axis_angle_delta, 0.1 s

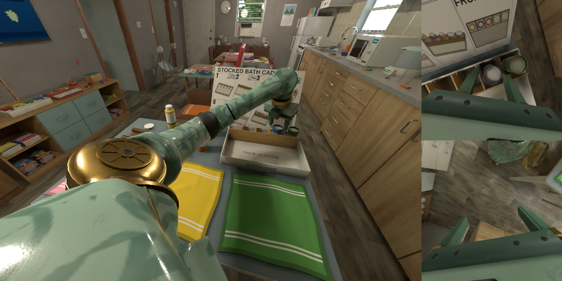R 400 -286 238, 0 0 -100, 0 100 0, 110. L 649 420 95, 34 9 -94, 26 -96 1, 55. Base. Head 62 38. Camera 142 77 433, 37 70 -61, 88 -47 0

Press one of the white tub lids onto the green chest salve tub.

right position: 0.0 0.0 0.0
left position: -0.8 0.1 3.0; rotation: 0.00 0.02 1.00 1.5; gripper: 5.9
base: 0.0 0.0 0.0
head: -0.1 0.0
